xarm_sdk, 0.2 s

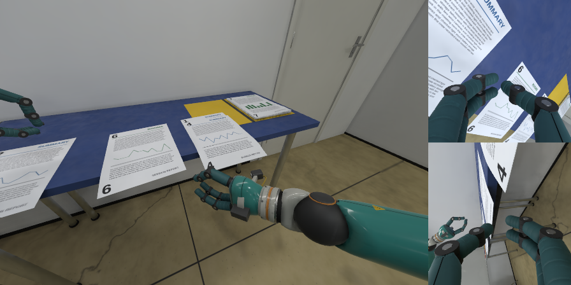R 423 32 752, 48 84 -26, -12 -23 -96, 17, tips 0 -18 146, 12 16 146, -12 17 147. L 509 452 868, 47 -19 -86, 81 -30 50, 3, tips 0 11 145, 12 -10 147, -12 -10 147. Base. Head 0 35. Camera 195 0 1036, 82 0 -57, 0 -100 0
right.set_servo_cartesian([423.2, 31.6, 752.4, -105.2, -0.8, -29.7])
right.set_gripper_position(117)
right.move_thumb(0.0, -17.9, 145.7)
right.move_index(11.5, 16.5, 146.3)
right.move_middle(-11.5, 16.8, 146.7)
left.set_servo_cartesian([508.6, 451.8, 868.2, 149.8, 0.8, 69.5])
left.set_gripper_position(20)
left.move_thumb(0.0, 10.5, 145.0)
left.move_index(11.5, -9.7, 146.9)
left.move_middle(-11.5, -9.5, 146.6)
base.move(0.0, 0.0, 0.0)
head.move(0.0, 35.0)

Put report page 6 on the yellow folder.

right.set_servo_cartesian([448.3, 64.3, 750.5, -105.5, -0.7, -29.8])
right.set_gripper_position(116)
right.move_thumb(0.0, -17.7, 145.6)
right.move_index(11.5, 16.6, 146.3)
right.move_middle(-11.5, 17.4, 146.7)
left.set_servo_cartesian([508.7, 451.5, 867.8, 149.9, 0.8, 69.5])
left.set_gripper_position(23)
left.move_thumb(0.0, 10.7, 145.1)
left.move_index(11.5, -9.6, 146.9)
left.move_middle(-11.5, -9.2, 146.5)
base.move(-0.1, 0.2, 0.0)
